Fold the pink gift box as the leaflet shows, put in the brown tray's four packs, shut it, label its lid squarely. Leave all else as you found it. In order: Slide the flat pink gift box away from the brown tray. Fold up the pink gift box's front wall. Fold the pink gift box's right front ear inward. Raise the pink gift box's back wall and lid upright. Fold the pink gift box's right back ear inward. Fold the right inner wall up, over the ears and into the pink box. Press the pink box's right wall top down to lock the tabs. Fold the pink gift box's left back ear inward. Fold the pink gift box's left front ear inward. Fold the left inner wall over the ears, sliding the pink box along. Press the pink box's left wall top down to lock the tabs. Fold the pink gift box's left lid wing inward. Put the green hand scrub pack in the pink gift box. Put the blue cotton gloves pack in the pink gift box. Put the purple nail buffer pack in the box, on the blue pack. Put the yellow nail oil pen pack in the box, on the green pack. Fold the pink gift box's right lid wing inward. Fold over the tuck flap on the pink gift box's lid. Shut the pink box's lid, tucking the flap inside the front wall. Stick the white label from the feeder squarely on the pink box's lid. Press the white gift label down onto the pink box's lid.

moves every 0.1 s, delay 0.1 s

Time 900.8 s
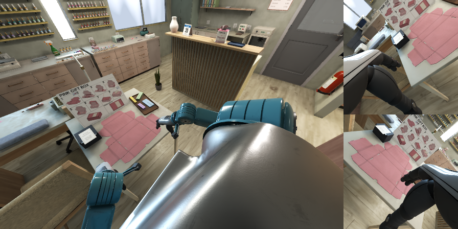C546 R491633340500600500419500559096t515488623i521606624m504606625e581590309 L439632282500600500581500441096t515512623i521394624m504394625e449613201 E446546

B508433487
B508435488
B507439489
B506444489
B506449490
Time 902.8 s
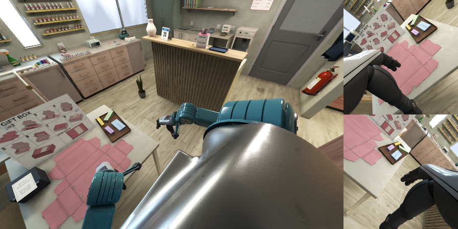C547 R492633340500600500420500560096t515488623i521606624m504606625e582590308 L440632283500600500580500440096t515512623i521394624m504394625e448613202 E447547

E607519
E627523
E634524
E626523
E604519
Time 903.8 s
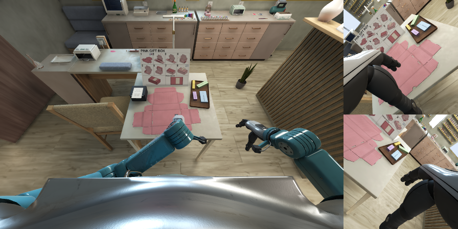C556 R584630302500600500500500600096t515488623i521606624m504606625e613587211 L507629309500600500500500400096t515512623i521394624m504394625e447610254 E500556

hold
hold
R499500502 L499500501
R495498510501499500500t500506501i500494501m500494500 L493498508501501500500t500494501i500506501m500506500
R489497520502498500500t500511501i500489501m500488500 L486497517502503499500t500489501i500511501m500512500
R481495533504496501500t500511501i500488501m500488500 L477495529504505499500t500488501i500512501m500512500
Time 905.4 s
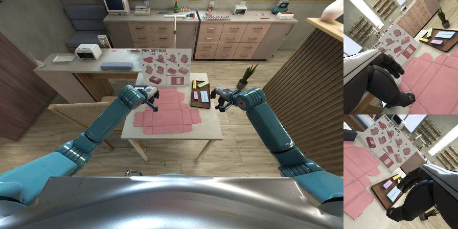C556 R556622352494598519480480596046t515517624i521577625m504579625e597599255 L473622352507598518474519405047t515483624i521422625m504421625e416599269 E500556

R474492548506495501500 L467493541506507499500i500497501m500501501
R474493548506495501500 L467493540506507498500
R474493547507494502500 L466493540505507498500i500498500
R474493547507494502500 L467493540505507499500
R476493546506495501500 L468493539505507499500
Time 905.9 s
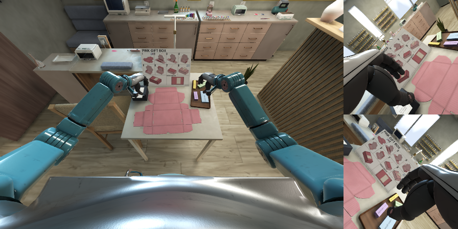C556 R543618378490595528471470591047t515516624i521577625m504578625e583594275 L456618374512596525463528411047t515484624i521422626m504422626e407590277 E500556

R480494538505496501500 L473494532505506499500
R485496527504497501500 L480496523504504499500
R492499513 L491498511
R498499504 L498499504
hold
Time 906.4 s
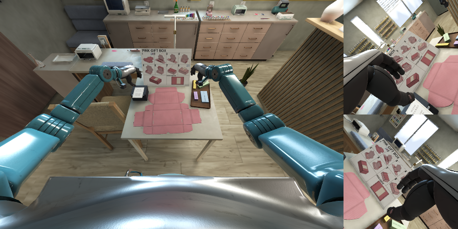C556 R534616392487593533466464587047t515516624i521578625m504578625e573586288 L446616387516594530457534416047t515484624i521423625m504422626e406581284 E500556

hold
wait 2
R500501500
R500504500e499504500 L500503500e499503500
R500509500e499510500 L500509500e500510500
R500515500e500517500 L500515500e500518500
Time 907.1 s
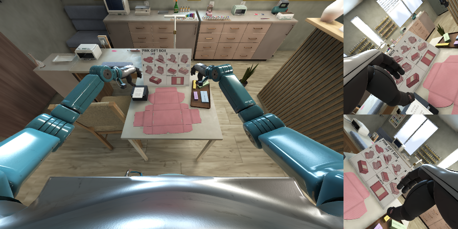C556 R534616392487593534466464587047t515516624i521578625m504578625e573586288 L446616387515594530457534416047t515484624i521423625m504422626e406581284 E500556

R500520501e500522501 L501520500e501523500
R500526500e499525500 L500525500e501526500
R500528500e499525500 L500528500e502526500
R500523500e500524501 L500524500e500524500
R500520500e501523501 L500520500e499523501
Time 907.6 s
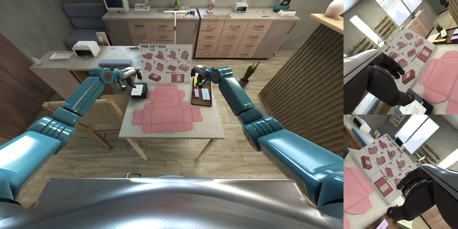C556 R534618391487593533466464587047t515516624i521578625m504578625e572588286 L446618385515594530457533416047t515484624i521423625m504422626e407583282 E500556

R500520500e501523501 L499520500e499523501
R500521500e501523501 L499521500e499523501
R500519500e501523502 L500520500e498522502
R500520500e501524502 L500520500e498523502
R500521500e501524502 L500520500e498524502
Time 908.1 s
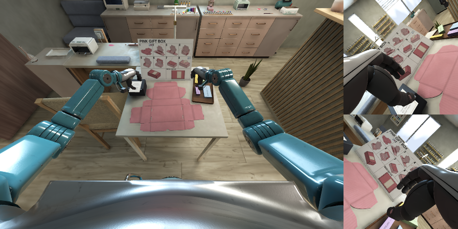C556 R534618388487593533466464587047t515516624i521578625m504578625e573589284 L446618382515594530457533416047t515484624i521423625m504422626e406585280 E500556

R500522500499500500500e501525502 L500521500e499524502
R500521500e501525502 L500522500499500500500e499524502
R500521500e501525501 L500522500e498524502
R500522500e502526501 L500521500e498524501
R500522500e502526501 L500521500e498525501
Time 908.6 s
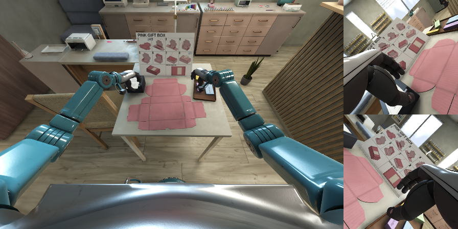C556 R534618385487594533466465587047t515516624i521578625m504578625e573591281 L446618379515595529457533416047t515484624i521423625m504422626e405586278 E500556

R500521500e502526501 L500521500e497525501
R500520501e502526501 L500521500e497525501
R500519500e502526501 L500520500e497525501
R500516500501500500500e503526502 L500517500501500500500e496524501
R500511500e503521502 L500510500e496519501
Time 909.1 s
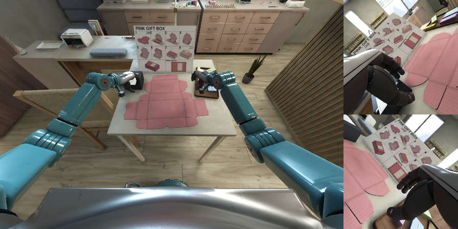C556 R534617381487594533466465587047t515516624i521578625m504578625e574593278 L446618375515595529457533416047t515484624i521423625m504422626e404588274 E500556

Re501511501 Le498511501
hold
hold
hold
hold
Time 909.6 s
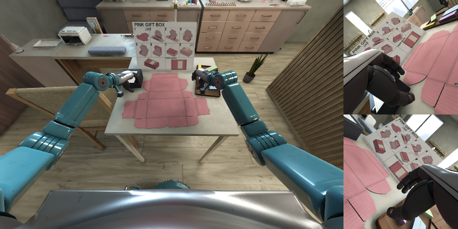C556 R534615379487593534466464587047t515516624i521578625m504578625e575593277 L446615373515594530457534416047t515484624i521423625m504422626e403588273 E500556

hold
R499506499 L500506500
R499512500 L499512500
R499520500 L499520501
R499524500 L499525501
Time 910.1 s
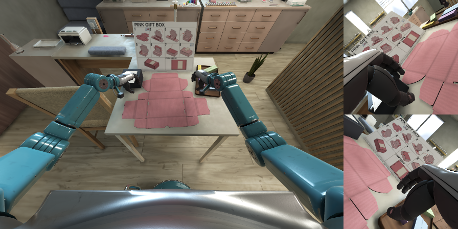C556 R534617379487593533466464587047t515516624i521578625m504578625e575594276 L446617373515594530457533416047t515484624i521423625m504422626e403588272 E500556

R499525500 L500526501
R499523500 L499523500
R500519500 L499518500
R500514500 L500514500
R500509500 L500510500500499500500
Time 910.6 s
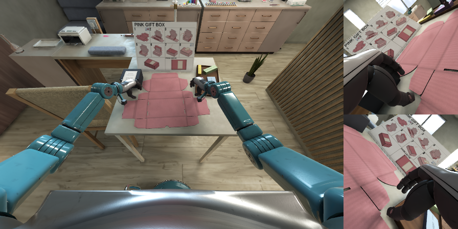C556 R534629379487593533466464587047t515516624i521578625m504578625e573596275 L445629373515594530457533416047t515484624i521423625m504422626e405591271 E500556

R500507500 L500507500
hold
hold
L500504501
hold
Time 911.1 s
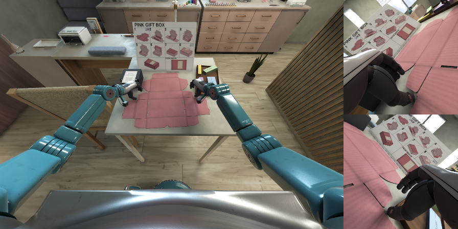C556 R534631379487593533466464587046t515517624i521578625m504578625e572596275 L445631374515594530457534416046t515483624i521423625m504422626e406591272 E500556

Rt500498500
R500504500 L500504500
R500503499 L500504498t499501500
R500503493500498500500 L501503494500502500500
R500503485499494500500t501497501 L502503488499505500500
R501503476497489499500 L503502482499508501500t501504501
R501503469496485499500t501495501 L505502478498510501500
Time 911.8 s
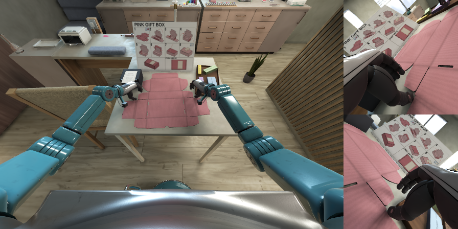C556 R534631376486593533463464586044t515519624i521578625m504578625e575597273 L446631371516594529455533417044t514482624i521423625m504422626e405591270 E500556

R501503466497483499500t500494501 L506503477498511501500t501505501
R501503465498482499500 L506503476499512500500
R501503468498484499500t500494500 L504503477499511500500t501505500
R501503474499487499500t500494500 L503503482499509500500t501506500
R500503483499491500500t500493500 L503503488499506500500
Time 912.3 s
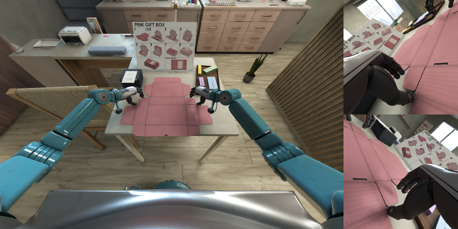C556 R534631360481595525440469574045t515518625i521578625m504578625e588596267 L449631360520595524440531427045t514482624i521423625m504422626e398591265 E500556

R500503491 Lt502506501
hold
L500503498
Lt502506500
B499500500
Rt501494500 Lt502506500 B490501500
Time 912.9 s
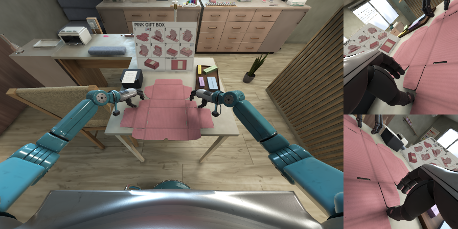C556 R534631356479595523435469569047t515516624i521578625m504578625e591595265 L449631357521595523436531430046t515483625i521423625m504422626e397590264 E500556

B476501500
B464500500
Lt502507500 B462500500
Rt502494500 Lt502507500 B471500500
hold
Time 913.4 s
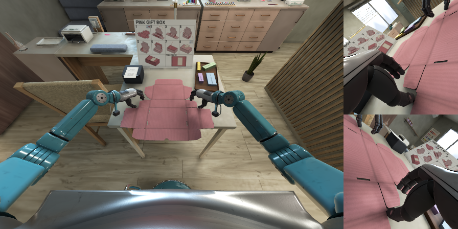C556 R534631356479595523435469569048t515514624i521578625m504578625e591595266 L449631358521595523436531430048t515485624i521423625m504422626e397590265 E500556

Rt502497500
Lt501503501
Rt500500501
Rt498502501 Lt498499501
Rt498503501 Lt497498500
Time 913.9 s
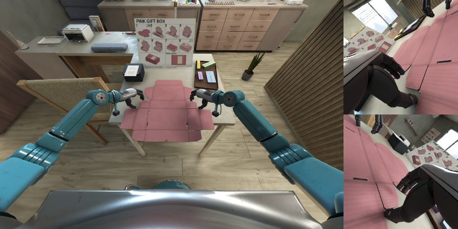C556 R534631356479595522435469569052t518511624i521578625m504578625e591595266 L449631357521595522436531429052t518489625i521423625m504422626e397590265 E500556

Rt497504500 Lt497497500
Rt497504500 Lt496496500
Rt497504500 Lt496496500
Rt497504500 Lt496496499
R500501501500500500500t497502500i500502500m500501500 L500501501500500500500t497498499i500499500m500499500
R500494500t497496500i500505500m500505500 L501495501t497506499i500493500m500493500
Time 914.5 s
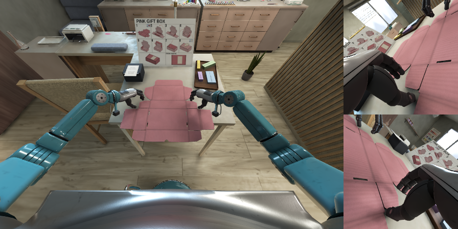C556 R534631356479595522435470569048t516515625i521578625m504578625e591595266 L449631357521595522436530429048t516485625i521423625m504422626e397590265 E500556

R499482499t498494500i500505500 L502485500500500500500t498514500i500487500m500488500
R494480486504496497500t500495500 L510484496498499502500t501515500i500486500m500486500
R487488467509491493500t502498499 L521493492496498504500
R481499451513488489500 L529501489494497505500
R479503444516486488500 L532503489494497505500
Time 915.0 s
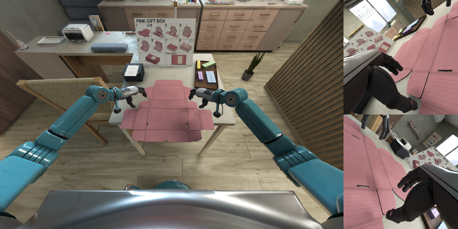C556 R532625350482595526429469564057t514511625i521583625m504583625e595595262 L453627355517597519436526427076t514498624i521408626m504408626e397590265 E500556

R477505442516485488500 L531503489494497505500
R477507442515485487500 L531504489494497505500
R477507442515485487500 L531504489493497505500
R478507442516485487500 L532504489494497505500
R478507443516485487500 L529505489494497505500
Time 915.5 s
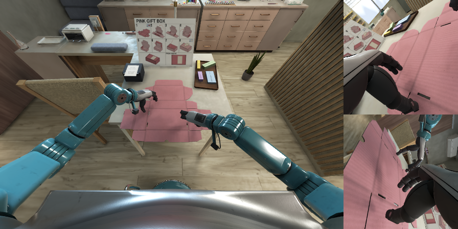C556 R520627321494587549410474534057t515511624i521583625m504583625e600600244 L469629349508599509439512422079t515500624i521407625m504406626e407593270 E500556

R478507443516485487500 L525506491495498504500
R479509446515485488500 L518508494496499503500
R482511452513487489500 L511511496496499503500
R486517466510490492500 L506513498
R491523482506494495500 L502513500498500501500
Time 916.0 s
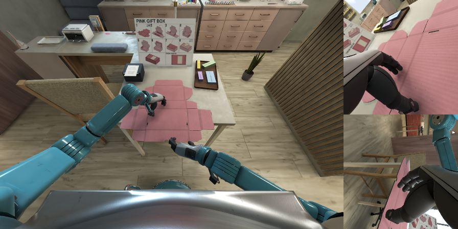C556 R510631293496571570401490504057t515511624i521583625m504583625e598602226 L480632345500600500441500419079t515500624i521407625m504406626e417595273 E500556

R496528499503497497500 L500513499498500501500m500499500
R499529512 L499513498
R500521520 Lt501499501m500497501
R500511523498501500500
R500496519495502500500 Lt501498501m501496502
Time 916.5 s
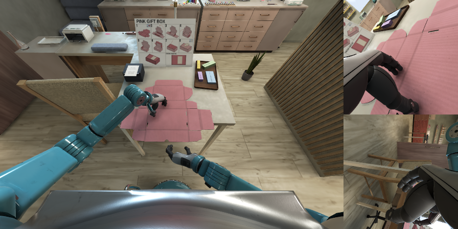C556 R507643293495567574400495498057t515511624i521583625m504583625e596604225 L481633346500600501442501419078t514501624i521407625m504409624e418595274 E500556

R500482512493503500500 Lm501495502
R500474507489504500500 Lt501498500
R500470509486504501500 Lm501494502
R499470514483505502500e492501531 Lt501498500
R499471519481505502500e487500535 Lm501494501
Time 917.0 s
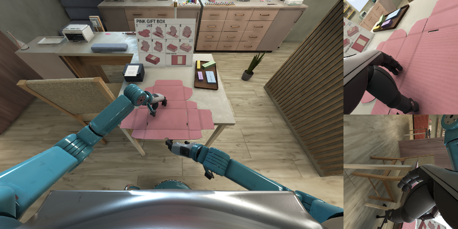C556 R507635298498577563400495503057t515511624i521583625m506583625e595604236 L481633346500600500442500418078t515500624i521407625m504409625e418595274 E500556

R499475524480506502500m498501500e485498540 Lt501498500m501493501
R500480528479506502500m497501501
R500486530479507503500
R500492532480506503500 Lm501493501
R500499530484505503500m497501500
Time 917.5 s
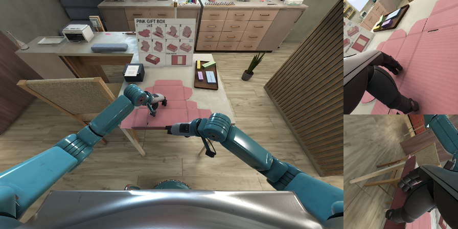C556 R507625308500594533401495514057t515511624i521583625m505582626e588602255 L481633346500600501442500418078t515500624i521407625m504408625e418595274 E500556

R501503527488503503500 L500513497497501501500m501493501
R501507523491501502500m498504500 L500513497
R501509522493501501500m498504500
R501505513495501501500 Lt500501501m501494502
R501499501499501500500m498505501
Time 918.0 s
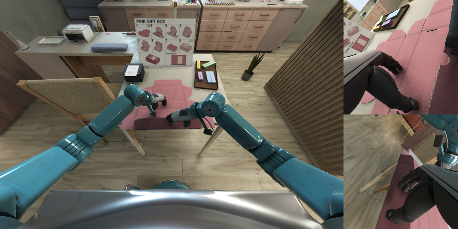C556 R507627318497599512402495517056t515511624i521583625m504581625e583599266 L481633346500600501442500418077t516498624i521407625m504406625e418595274 E500556

R501495488503501499500
R500493477506500499500m499506501 Lt499502500m502495501
R502495471509499499500 Lt499500499i500502500m501499500
R506501469511497498500m501503500 Lt500495500i500505501m501502500
R516505473512496498500m501501500 Lt500489500i500508501m501505500
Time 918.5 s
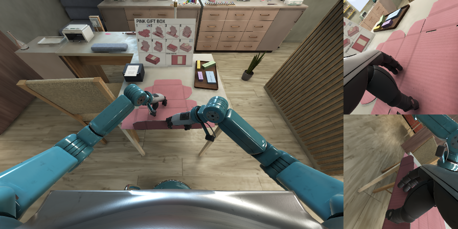C556 R507624310497598518402494517058t515511624i521583625m502585626e587600261 L481633346500600501442500418077t516498625i521407625m504406625e418595274 E500556

R529508479512497498500m501498500 Lt500490500i500506500
R534507485510498499500m501497500 Lt500493500i500504500m501504500
R529505490507499499500m501497500 Lt500496500i500502500m500502500
R518503496504500499500 Lt500499500i500501500
R508503499 Li501500500m500501501
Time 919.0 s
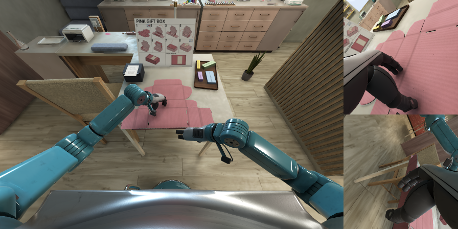C556 R520626301499593537401494511058t515511624i521583625m504584626e603597245 L481633346500600500442500419073t515496624i520409625m504407624e418595274 E500556

Lt500501500
Li501499500m501500501
Lt500502500
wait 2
Lm500500501
R500501502e498502499 Li500498500
Re498502499
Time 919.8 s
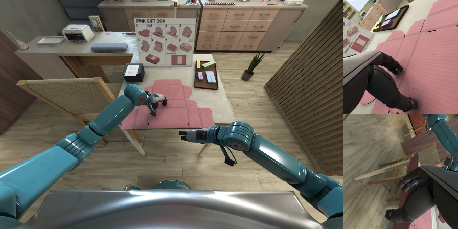C556 R522627300499593538401495511057t515511624i521583625m504583626e605596243 L481633346500600500442500419073t515496624i521409625m504407625e418595274 E500556

hold
hold
R510501502501500502500
R523502502502501504500
R537505503503503506500
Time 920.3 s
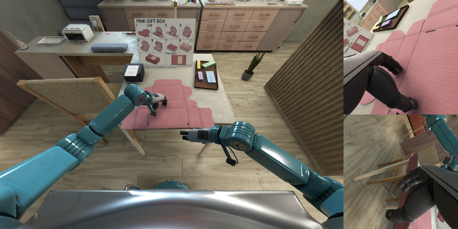C556 R525627301498592539401493511057t515511624i521583625m504583626e606595242 L481633346500600500442500419074t515496624i521408625m504407625e418595274 E500556

R544507504505503507500
R537511509507503505500
R524514514509503503500
R508513520507502501500
R499509526
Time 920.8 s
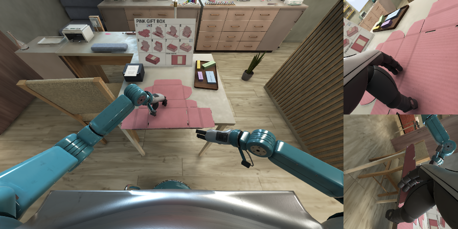C556 R541632305492587549403483515057t515511624i521583625m504583626e620582232 L481633346500600500442500419074t515496624i521408625m503407625e418595274 E500556

R494501531495499501500
R493493534488498501500e487507538
R486488531485498502500
R477488525484497503500
R470491516485497502500
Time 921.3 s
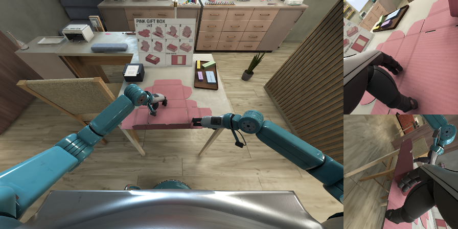C556 R536630319489593536403483515056t515511624i521583625m505582625e614586246 L481633346500600500442500419074t515496624i521408625m503407625e418595274 E500556

R468494508487498502500
R470498497491499501500
R475501490
R483498492498502500500
R490492499497505499500
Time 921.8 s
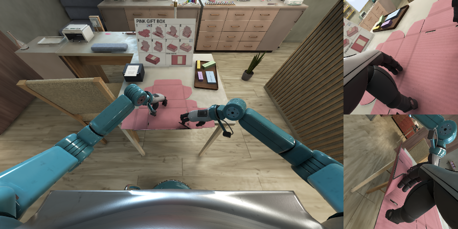C556 R522628319486597520403483515057t515511624i521582625m504583625e603591259 L481633346500600500442500419074t515496624i521408625m503407625e418595274 E500556

R491477508495511497500i500502500
R491465513493516495500
R492466514493515495500
R494475511495512496500
R497487506i500499500
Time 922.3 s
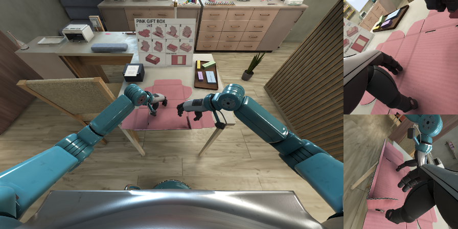C556 R518615323496599512407491537058t515511624i521584625m504583625e597590267 L481633346500600500442500419074t515496624i521408625m503407625e418595274 E500556

R499496502499502499500
hold
hold
hold
Rt500499501i500501500m500501500 L497506497
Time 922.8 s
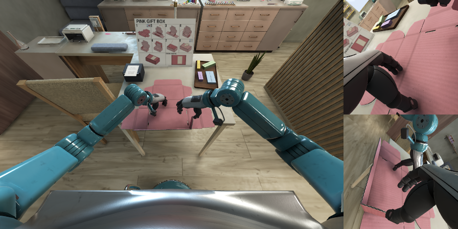C556 R517613324498599511409493540057t515511624i521583625m504583625e595589270 L481633346500600500442500419074t515496624i521408625m503407625e418595274 E500556

Rt500493501i500506500m500506500 L496498497t500504501i500498501m501498501
R500500501t500492500i500508500m500508500 L492487499495498497500t500507501i500495501m501496501
R499500501500501500500 L485478501491495492500t500509500i500492500m500493500
R497501501499504501500 L472478502485491485500t500508499i500493499m500493500
R492504503498508501500 L460483503480487479500
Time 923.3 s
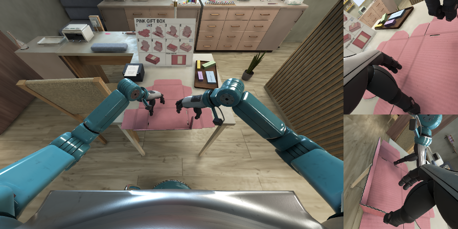C556 R517613324497599511409493541072t515503624i521590626m504591626e595589270 L477627345507599491446497416091t515506625i521400626m504400625e416593275 E500556

R483507507497517500500 L455487504478485476500
R476511511495525500500 L455489504478484475500
R474514512495528500500 L457493504478482475500
R476517510495525500500 L459496505479480475500
R483522507497518500500 L463501506480479475500
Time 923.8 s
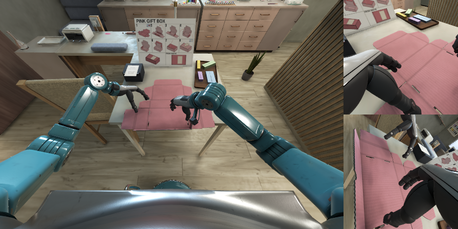C556 R507618328499600503430497571073t515503624i521591625m504591625e583595272 L456620346554577465467481408096t515509624i521398625m504398625e406591272 E500556

R491528504498511500500 L465505507481478476500
R497531502500505501500 L467507507482477477500
R499529500 L471509507483477479500
R500522499504500501500 L483512505487482484500
R500514498506500501500 L496514504491488489500
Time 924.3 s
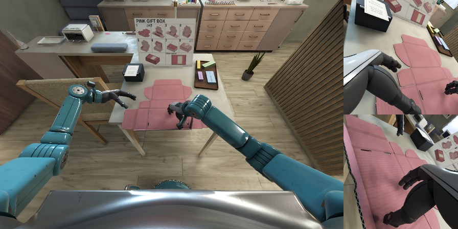C556 R504632329499600501441498581073t515503624i521591625m504591625e576600268 L441621350590535476492459409096t515509624i521398625m504398625e404592268 E500556

R501506497510500501500 L504513502
R501506496514500500500 L507510501
R501506495516500500500t500502501 L505506501500500500500
R501506495516499499500
R501507496514499499500
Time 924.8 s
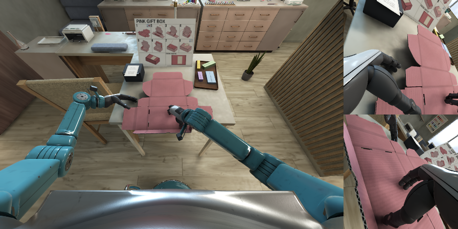C556 R503632329498597524441480578074t515502624i521591625m504591625e578604261 L442626351594527481495454411096t515509624i521398625m504398625e406595267 E500556

R501507498510500500500
R501507499505500500500
Rt501503500
Rt501501500
Rt501505500i500497500m500498500
Rt501509500i500494500m500497500
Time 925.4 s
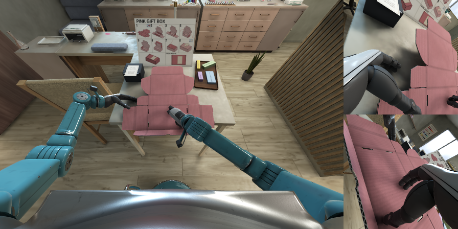C556 R503632328499594535441471575074t514502624i521591625m504591625e579606255 L442626351594527481495455411096t515509624i521398625m504398625e406595267 E500556

Rt501508500i500496500
Rt501506500i500499500m501498500
Rt501505501i500502500 L500501501
Rt501504501m500499500
Rt501503501i500503500
hold
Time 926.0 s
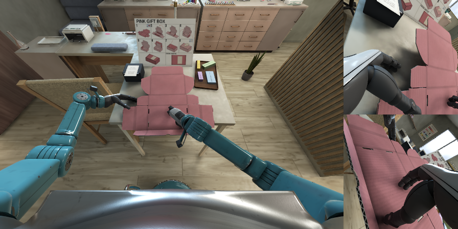C556 R503632328499594535441471575071t514503624i521587625m504590625e579606255 L442626351594527481495455411096t515509624i521398625m504398625e406595267 E500556

R502507502t501502500
Rm500500501
L504501501500501500500
Ri500501500 L511501502500502500500
L521501502500503500500
L530500503500505500500
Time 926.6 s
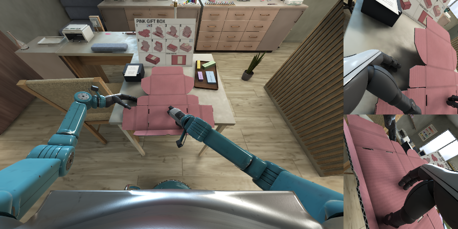C556 R503632328499594535441471575073t514502624i521589625m504590625e579606255 L444626351594527480494455411096t515509624i521398625m504398625e407595268 E500556

L534500503500505500500
L535500503500505500500
Rt501502501 L532501502500504500500
R502508503498500500500 L529500502500503500500
R502510505494500500500 L523501502500502500500
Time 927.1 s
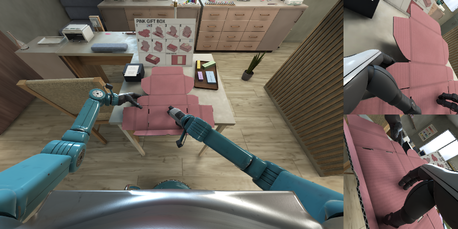C556 R503632328499594535441471575073t514502624i521590626m504590625e579606255 L461626352592527472487455412096t515509624i521398625m504398625e414596272 E500556

R502512506489500500500m500501500 L514501502
R502514507485500500500 L508501501
R502515507484501499500t501504500i500499500m500501500
R503516506483501498500t501506500i500499500 L503501498503500500500i501502501
R503517505483500498500 L502500496509500500500
